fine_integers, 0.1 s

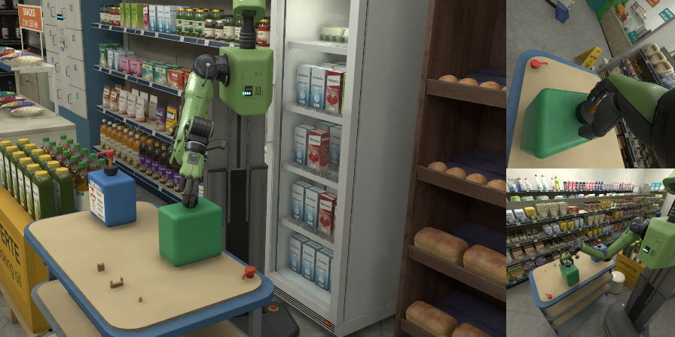R 563 -319 200, -6 -19 -98, 96 -28 -1, 58, tips 15 10 124, 24 83 125, 6 83 125, -10 40 66. Base. Camera 2187 -602 801, -92 27 -29, 28 96 2
56258,-31906,19992,24080,18135,-2552,5830,1524,979,12446,2374,8314,12537,620,8304,12528,-989,4030,6617,0,0,0

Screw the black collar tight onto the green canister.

56294,-31908,20016,24091,18118,-2543,5629,1526,1287,12446,2372,8075,12537,621,8059,12526,-994,4031,6668,2,0,-4
